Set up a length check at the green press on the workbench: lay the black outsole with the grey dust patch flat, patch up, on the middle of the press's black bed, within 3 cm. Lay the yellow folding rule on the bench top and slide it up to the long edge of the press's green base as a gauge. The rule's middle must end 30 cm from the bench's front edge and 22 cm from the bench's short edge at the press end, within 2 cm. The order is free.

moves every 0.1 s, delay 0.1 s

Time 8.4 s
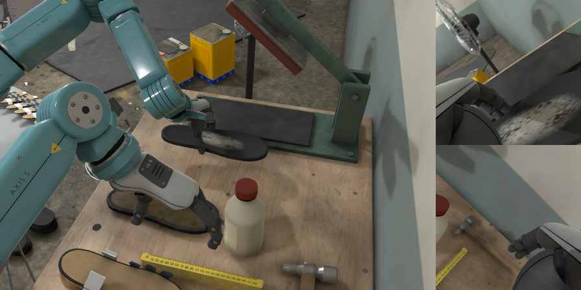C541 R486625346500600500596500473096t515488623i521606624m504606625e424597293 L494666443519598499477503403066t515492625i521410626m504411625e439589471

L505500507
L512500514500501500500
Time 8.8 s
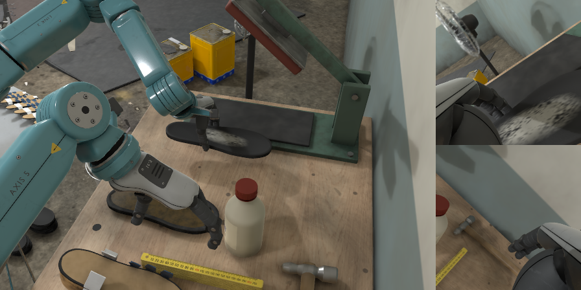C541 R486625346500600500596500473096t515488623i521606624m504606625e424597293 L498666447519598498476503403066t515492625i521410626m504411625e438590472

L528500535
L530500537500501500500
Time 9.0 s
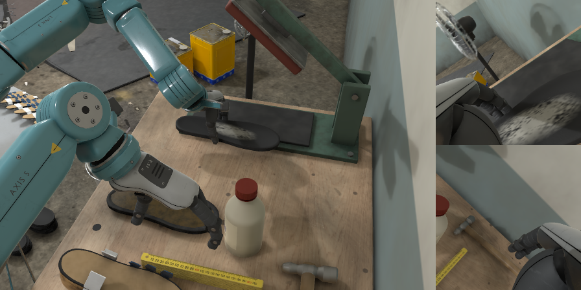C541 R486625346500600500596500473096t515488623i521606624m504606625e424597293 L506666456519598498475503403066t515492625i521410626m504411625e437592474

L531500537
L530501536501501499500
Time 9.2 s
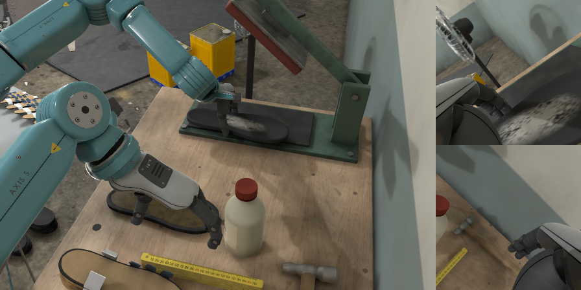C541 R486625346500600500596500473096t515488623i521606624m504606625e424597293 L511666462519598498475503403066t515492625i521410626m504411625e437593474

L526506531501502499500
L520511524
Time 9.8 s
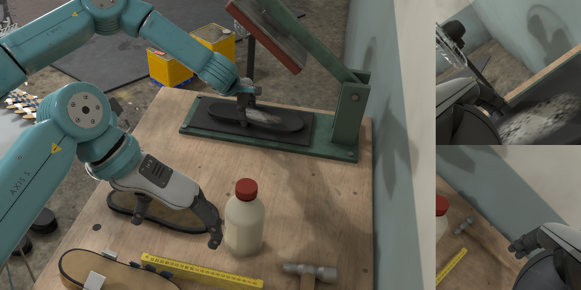C541 R486625346500600500596500473096t515488623i521606624m504606625e424597293 L522673475519598498473503404066t515492625i521410626m504411625e441598472

L500500500
hold
Lt502471496i499520499m500511499
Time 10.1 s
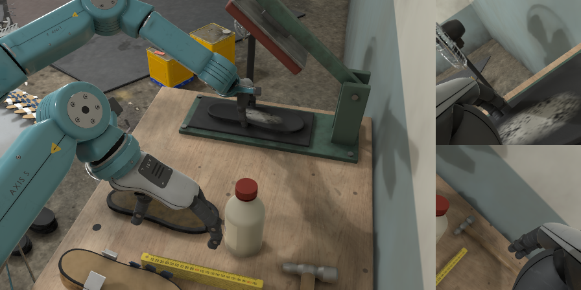C541 R486625346500600500596500473096t515488623i521606624m504606625e424597293 L522673475519598498473503404067t515492625i521410626m504411625e441598472

Lt501490500i500507500m500504500
L500499500t500501500i500499500m500499500
Lt500501500i500499500m500499500
Lt500500499i500498500m500498500
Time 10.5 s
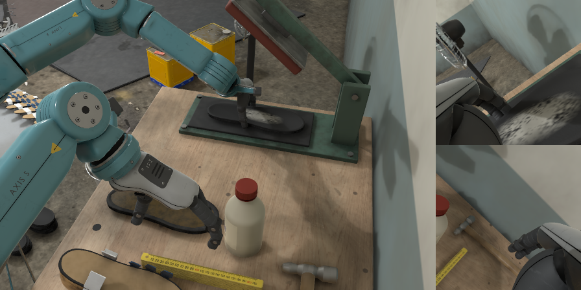C541 R486625346500600500596500473096t515488623i521606624m504606625e424597293 L522673475519598498473503404070t516495625i521409626m504410625e441598472

Lt500500499i500498500m500498500
Lt500504500i500495500m500495500
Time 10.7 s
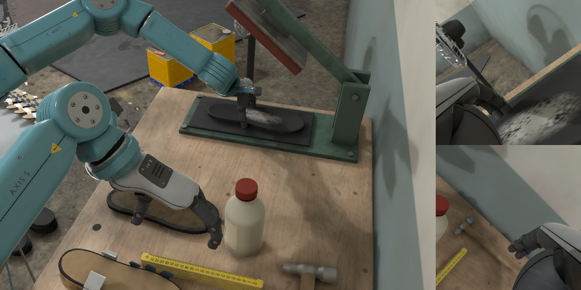C541 R486625346500600500596500473096t515488623i521606624m504606625e424597293 L522673476519598498473503404074t515496624i521406626m504408625e441598472

Lt500513500i500492500m500489500
Lt500514499i500492499m500488500
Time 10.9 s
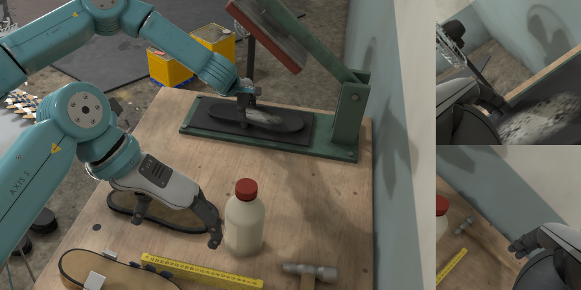C541 R486625346500600500596500473096t515488623i521606624m504606625e424597293 L522673475519598498473503404080t515499624i521403626m504405625e441598472

Lt500507500i500493499m500494500
Li500498499m500501500
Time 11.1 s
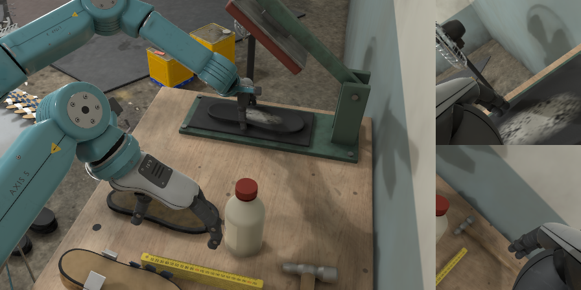C541 R486625346500600500596500473096t515488623i521606624m504606625e424597293 L522673475519598498473503404096t515509624i521398625m504396625e441598472

Lt500498501i500499500
L500500499i500502501
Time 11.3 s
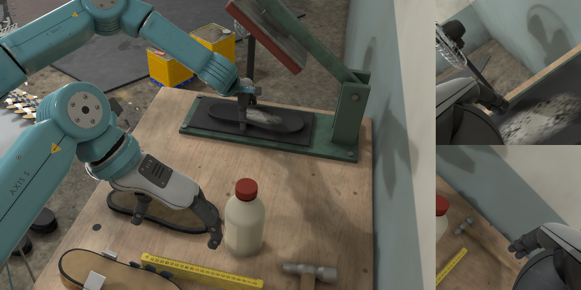C541 R486625346500600500596500473096t515488623i521606624m504606625e424597293 L522673475519598498473503404096t515510624i521396625m504397625e441598472

Li500503501e501494496
L500500500e503491493
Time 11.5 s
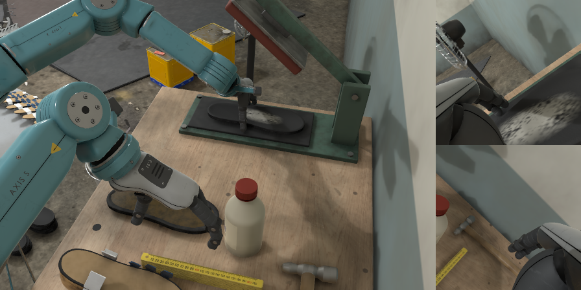C541 R486625346500600500596500473096t515488623i521606624m504606625e424597293 L522673475519598498473503404095t515508624i521397625m504398626e442597472

R497500493 L497493501t500494500i500507500m500506500e498488497
R494499484 L493484502t500489500i500512500m500511500e491490506
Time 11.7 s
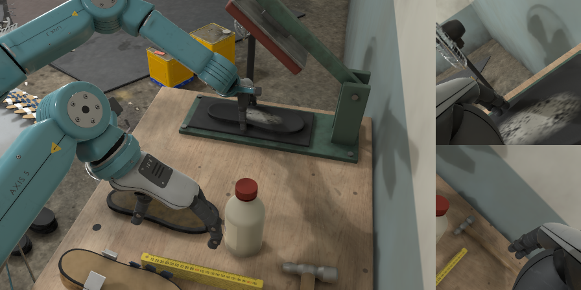C541 R485625345500600500596500473096t515488623i521606624m504606625e423597291 L522672475519598498473503404093t515508624i521399626m504399626e441595471

R490497475 L486476504501502499500t500489500i500511500m500511500e482490516
R487497469 L480474507503506498500t500490500i500510500m500512500
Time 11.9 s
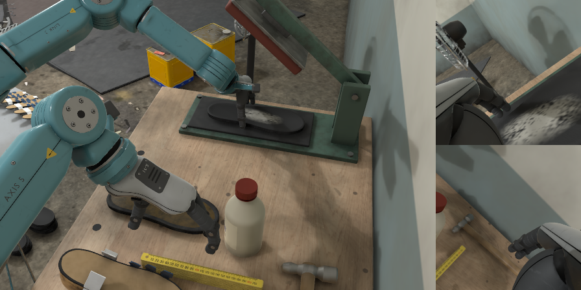C541 R484624341500600500596500473096t515488623i521606624m504606625e422597286 L520668476520598498473504404077t515500625i521408626m504407626e438593474

R487498466 L477481509506509496500t500489500i500511500m500512500
R487498466 L477490510508512494500t500489500i500510500m500512500
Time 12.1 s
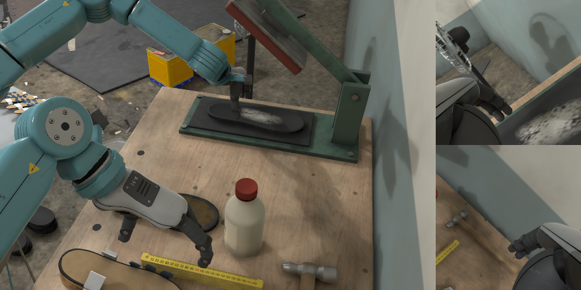C541 R481624334500600500596500473096t515488623i521606624m504606625e419598279 L515662478522598500468507406065t515494625i521414626m504413626e431592480

R487498467 L477496508508514493500t500490500i500511500m500512500
R487498468 L476498505507514493500t500491500i500510500m500506500
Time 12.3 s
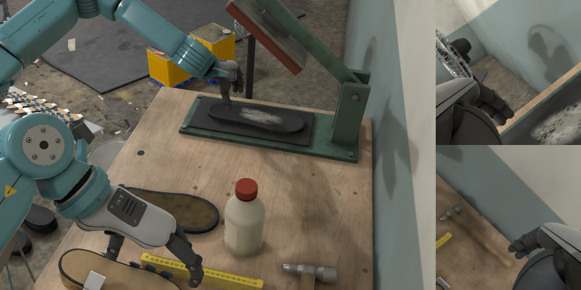C541 R478623327500600500596500473096t515488623i521606624m504606625e416599273 L510661480527596504459515410051t515487625i521421626m504421626e423595488

R489498472 L478499500506512493500t500492500i500506500m500506500e464532526
R492498478 L483500492503510494500t500498499i500504499m500503499e473520516
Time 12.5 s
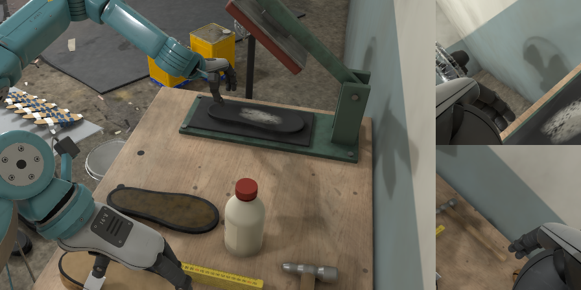C541 R476623321500600500596500473096t515488623i521606624m504606625e414599270 L507660481531595505453520414042t515483625i521426626m504426626e418599492

R495499483 L485500489501508495500t501486497i500512497m500508498e483499506
R495499485 L485500490501506495500t500500499i500501500m500501500e487481501
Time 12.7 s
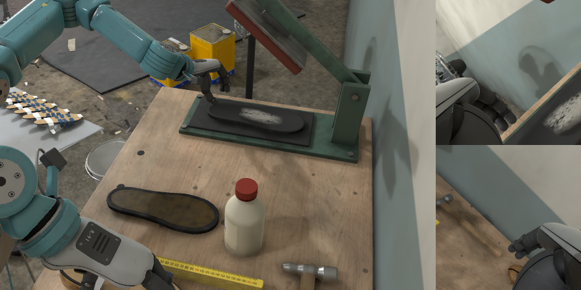C541 R473622316500600500596500473096t515488623i521606624m504606625e411600264 L502660479538593504446525420035t515479624i521429625m504429625e410603496

R493498481 L483501486498505496500t500492499i500504500m500502500e489478499
R490498474 L481502470493503496500t499504501i500494501m500498501
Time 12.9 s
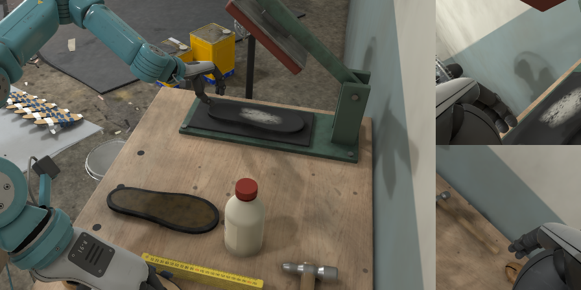C541 R472622312500600500596500473096t515488623i521606624m504606625e409601261 L499660476541591503444528422027t516474623i521433625m504431625e408598495

R487498468e479502477 L481503456488499497500
R487498466e476502476 L485505449485496499500
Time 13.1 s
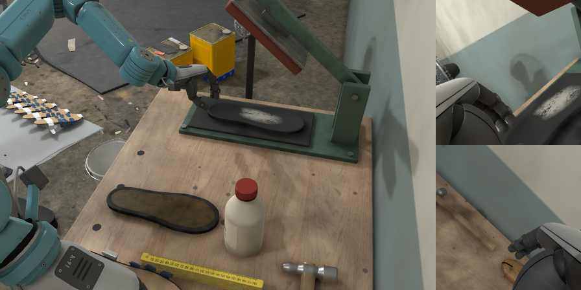C541 R470622308500600500596500473096t515488623i521606624m504606625e407601259 L496660471543590498443526422026t515473623i521433625m504431625e408598496

R488498468e478502480 L489505449483494500500m500499500
R490498474 L491506450483493500500e518590492
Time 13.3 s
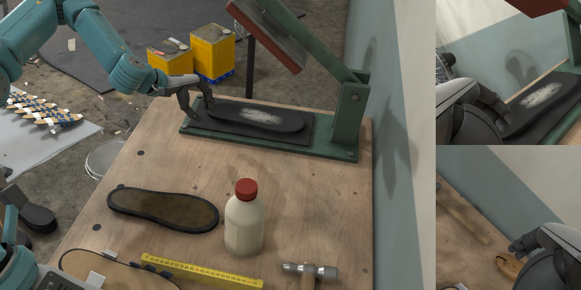C541 R467621299500600500596500473096t515488623i521606624m504606625e399602252 L492661457545588487447515417032t515477624i521429625m504430625e411614497

R493498482 L491506450483493500500
R497499490 L492505447483494500500
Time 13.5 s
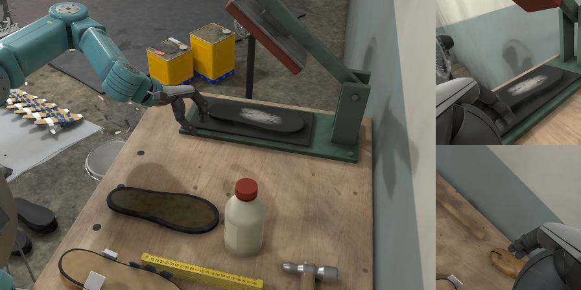C541 R465621294500600500596500473096t515488623i521606624m504606625e396602249 L489663446546586478451504413032t515477624i521429625m504429625e415633493

L492505447483494501500e530552464
L493504446485494502500e533539460
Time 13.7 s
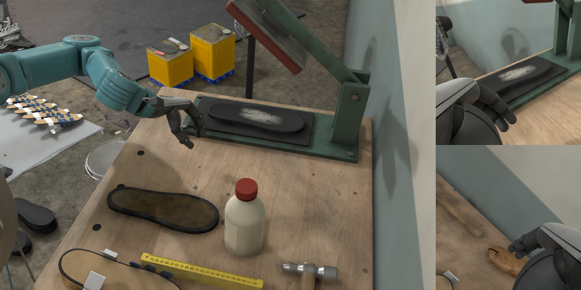C541 R464621292500600500596500473096t515488623i521606624m504606625e395603249 L487663434547583469455492411033t515477624i521429625m504429625e422645485

R500500501 L495503447488494502500e536517463
L498501452492496503500e539486474
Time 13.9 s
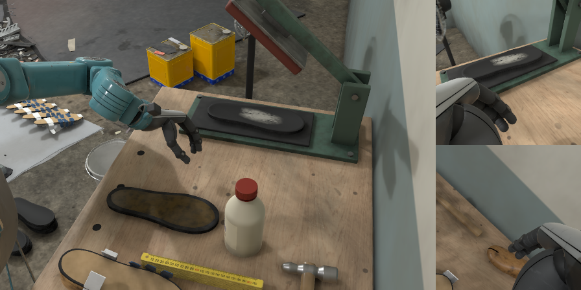C541 R464621292500600500596500473096t515488623i521606624m504606625e395602249 L486664422547580463460482410033t515477624i521429625m504429625e430650476

L499501458495497504500e539468480
L500501461498497506500e539461476
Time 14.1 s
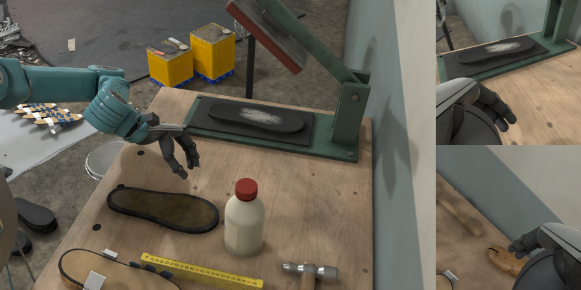C541 R464621292500600500596500473096t515488623i521606624m504606625e396602249 L485664412546579460463477410033t515477624i521429625m504429625e438643471

L502499460500497508500e538461469
L504497458502498509500e536462461
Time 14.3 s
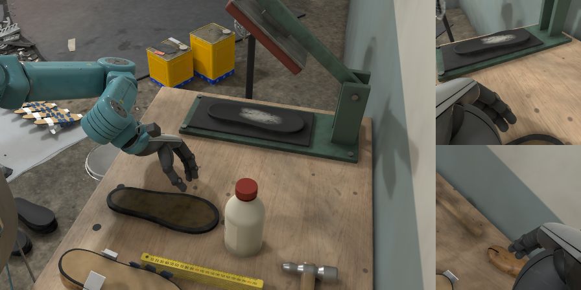C541 R464621292500600500596500473096t515488623i521606624m504606625e395602249 L485665403544581461466475409033t515477624i521429625m504429625e447635464

L506496455505499510500e533462451
L508495454509500512500e528463444
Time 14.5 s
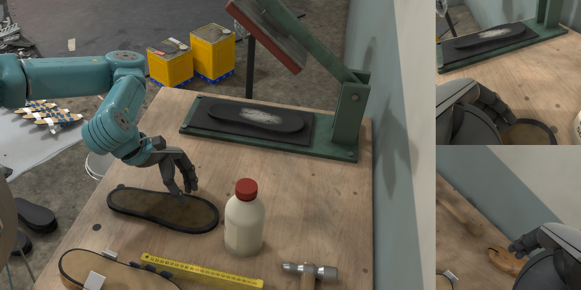C541 R464621292500600500596500473096t515488623i521606624m504606625e396602249 L486664396540584463469474409033t515477624i521429625m504429625e450631460

L510494456511500513500e521465441
L510493459512501514500e514468439
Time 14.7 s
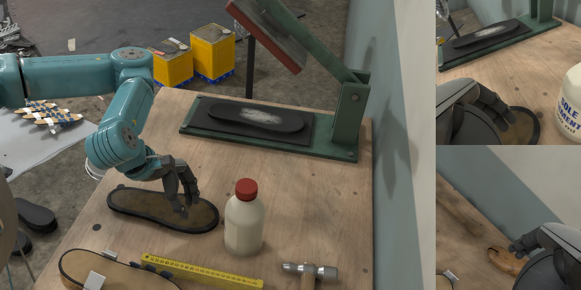C541 R464621292500600500596500473096t515488623i521606624m504606625e396602249 L487663384531591471472479406033t515477624i521429625m504429625e459619441

L511494460512501514500e507472439
L511495461512501513500e500477437
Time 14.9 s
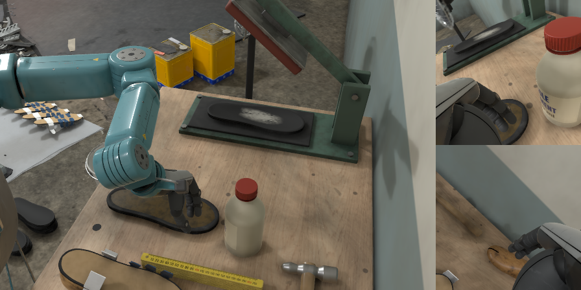C541 R464621292500600500596500473096t515488623i521606624m504606625e396603249 L489662378523595478473484405033t515477624i521429625m504429625e460616434

L511497461513501513500e493483432
L510501465511501511500e488489436
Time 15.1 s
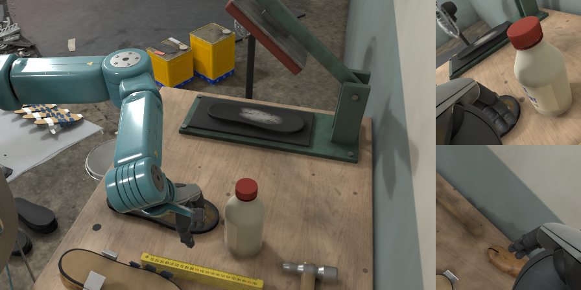C541 R464621292500600500596500473096t515488623i521606624m504606625e395602249 L491661367511599489474492404033t515477624i521429625m504429625e459609412

L507507475508501508500e487496452
R500500500 L505509486504501504500e491501470
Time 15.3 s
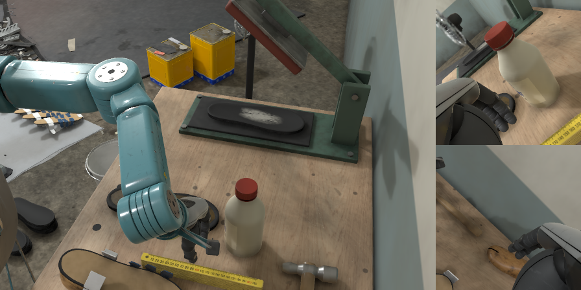C541 R464621292500600500596500473096t515488623i521606624m504606625e396602249 L492662360503600497474498403033t515477624i521429625m504429625e455608401

L502507495e496500487
L501503499500500500500e499500497
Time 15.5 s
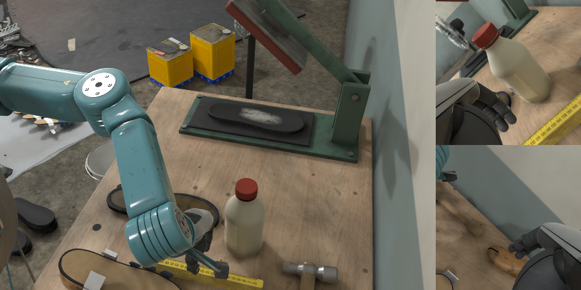C541 R464621292500600500596500473096t515488623i521606624m504606625e395602249 L493664358500600500474500404033t515477624i521429625m504429625e454608398

hold
hold
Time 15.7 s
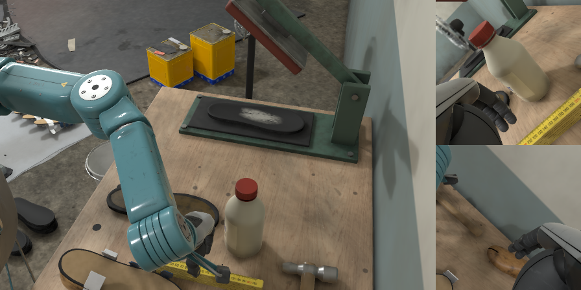C541 R464621292500600500596500473096t515488623i521606624m504606625e395603249 L493664358500600500474500403033t515477624i521429625m504429625e454608397

hold
L500505500t500499500i500501500m500502500
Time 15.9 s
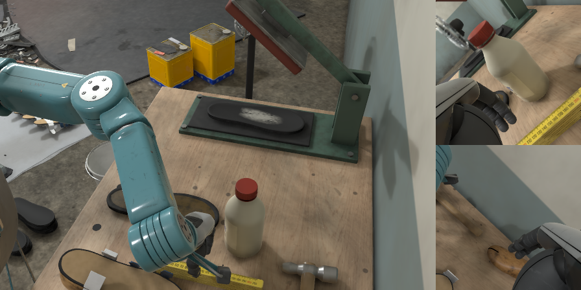C541 R464621292500600500596500473096t515488623i521606624m504606625e395602249 L493664358500600500474500404033t515477624i521429625m504429625e454608397

L500512500t500495500i500504500m500505500e500503499
L500518500e500506498
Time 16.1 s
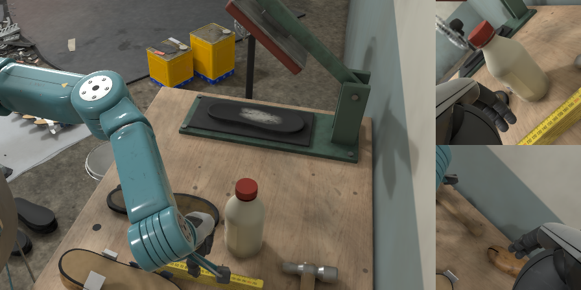C541 R464621292500600500596500473096t515488623i521606624m504606625e395602249 L493666358500600500474500404031t515476624i521429625m504430625e454609397

L500519500i500504500m500505500
L500517500t500497500i500504500m500505500
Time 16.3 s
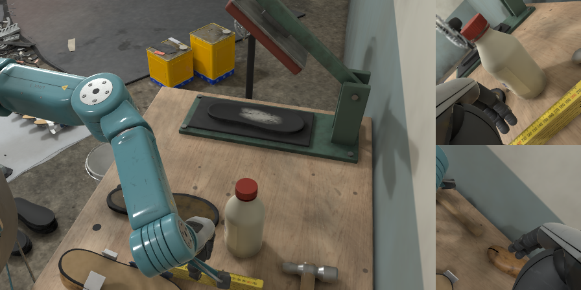C541 R464621292500600500596500473096t515488623i521606624m504606625e395602249 L493669358500600500474500403026t515473624i521432625m504433625e454610397

L500514500t500497500i500504500m500505500
Lt500497500i500504500m500499500
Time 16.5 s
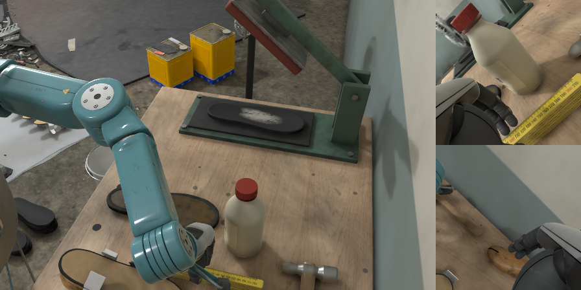C541 R464621292500600500596500473096t515488623i521606624m504606625e395602249 L493673358500600500474500403020t515471624i521435625m504437625e454613397

L500502500t500497500i500504500m500498500
Lt500496500i500504500
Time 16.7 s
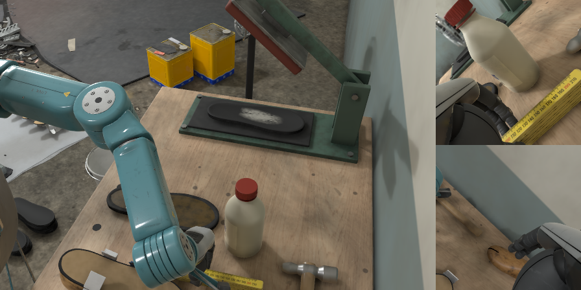C541 R464621292500600500596500473096t515488623i521606624m504606625e395602249 L493674358500600500474500404018t515470624i521437625m504438625e454613397

Lt500496500i500505500
Lt500500499i500501500m500501500
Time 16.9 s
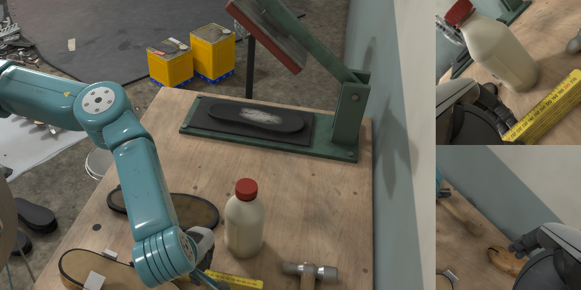C541 R464621292500600500596500473096t515488623i521606624m504606625e395602249 L493674358500600500474500404016t515468624i521439626m504435625e454613397

Lt501494498i500505498m500503499
Lt501487495i500509496m500505498
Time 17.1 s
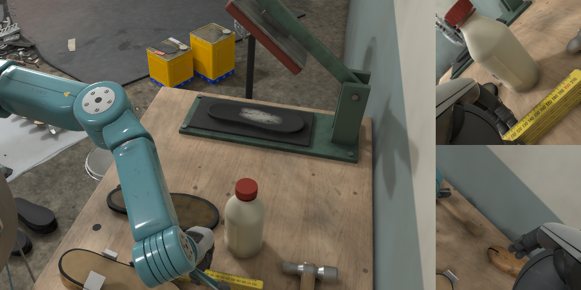C541 R464621292500600500596500473096t515488623i521606624m504606625e395602249 L493674358500600500474500404016t515469624i521439626m504436625e454613397

Lt502482495i500511496m500506498
Lt502484495
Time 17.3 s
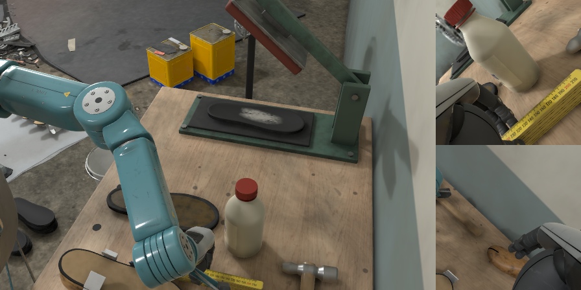C541 R464621292500600500596500473096t515488623i521606624m504606625e395602249 L493675358500600500474500404012t515467623i521440625m504438624e454613397

Li499511496
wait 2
L500497500
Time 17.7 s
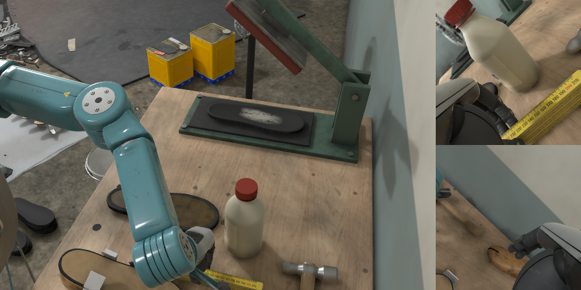C541 R464621292500600500596500473096t515488623i521606624m504606625e395602249 L493674358500600500474500404012t515466624i521440625m504438625e454613397

L500493500
L500487500
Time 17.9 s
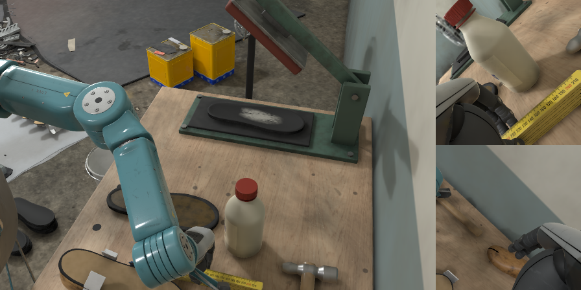C541 R464621292500600500596500473096t515488623i521606624m504606625e395602249 L493674358500600500474500404012t515466624i521440625m504438625e454613397

L499482501
L493478505e502480508
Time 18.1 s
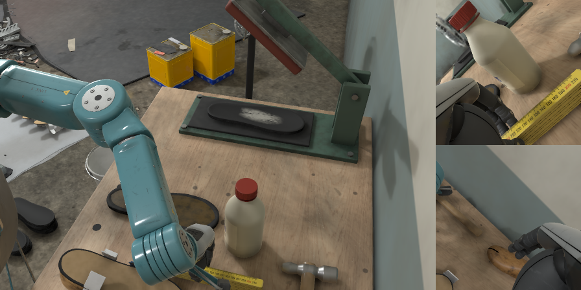C541 R464621292500600500596500473096t515488623i521606624m504606625e395602249 L493671358500600500474500404012t515466624i521440625m504438625e454611397

L487478509e501470514
L486485510e500473513
